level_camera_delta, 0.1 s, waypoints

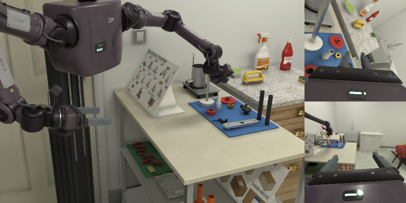R -162 486 1038, 90 14 40, 42 -12 -90, 110. L 403 620 1783, 58 48 66, 74 -64 -19, 34. Base. Camera 821, 0 39 92, 100 0 0

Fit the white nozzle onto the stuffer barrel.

R500500501500500500500 L493547477515501509500 B500500500
